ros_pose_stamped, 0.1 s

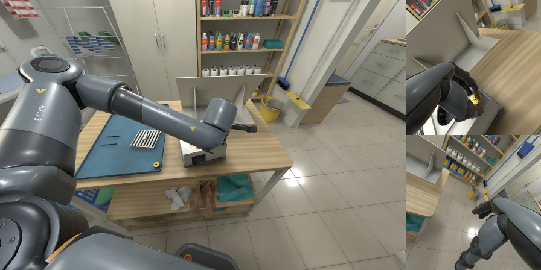R 380 -419 371, 1 0 -100, 100 0 1, 96, tips 17 -13 122, 29 106 123, 6 107 125, -18 107 121. L 511 40 110, 0 -1 -100, -99 -12 0, 29, tips 17 -23 124, 26 -70 125, 6 -69 125, -13 -40 66. Base. Head 15 45. Camera 129 20 510, 68 18 -71, 25 -97 0
right_pose: {position: {x: 0.3803, y: -0.4186, z: 0.3714}, orientation: {x: 0.705, y: 0.709, z: 0.003, w: 0.003}}
right_gripper: {position: 0.0960}
right_thumb: {thumb_x: 0.0169, thumb_y: -0.0127, thumb_z: 0.1219}
right_index: {index_x: 0.0291, index_y: 0.1060, index_z: 0.1235}
right_middle: {middle_x: 0.0056, middle_y: 0.1070, middle_z: 0.1246}
right_ring: {ring_x: -0.0180, ring_y: 0.1068, ring_z: 0.1211}
left_pose: {position: {x: 0.5112, y: 0.0398, z: 0.1099}, orientation: {x: 0.748, y: -0.664, z: 0.004, w: 0.005}}
left_gripper: {position: 0.0295}
left_thumb: {thumb_x: 0.0172, thumb_y: -0.0235, thumb_z: 0.1237}
left_index: {index_x: 0.0256, index_y: -0.0696, index_z: 0.1251}
left_middle: {middle_x: 0.0056, middle_y: -0.0693, middle_z: 0.1247}
left_ring: {ring_x: -0.0131, ring_y: -0.0403, ring_z: 0.0663}
base: {forward: 0.0000, left: 0.0000, turn_left: 0.000}
head: {pan: 0.254, tilt: 0.790}

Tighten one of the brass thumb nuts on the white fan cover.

right_pose: {position: {x: 0.3803, y: -0.4185, z: 0.3715}, orientation: {x: 0.705, y: 0.709, z: 0.003, w: 0.003}}
right_thumb: {thumb_x: 0.0168, thumb_y: -0.0127, thumb_z: 0.1219}
right_index: {index_x: 0.0291, index_y: 0.1059, index_z: 0.1235}
left_pose: {position: {x: 0.5123, y: 0.0401, z: 0.1098}, orientation: {x: 0.869, y: -0.494, z: 0.002, w: 0.002}}
left_gripper: {position: 0.0290}
left_thumb: {thumb_x: 0.0173, thumb_y: -0.0236, thumb_z: 0.1237}
left_index: {index_x: 0.0253, index_y: -0.0696, index_z: 0.1251}
left_middle: {middle_x: 0.0056, middle_y: -0.0696, middle_z: 0.1247}
left_ring: {ring_x: -0.0132, ring_y: -0.0406, ring_z: 0.0659}
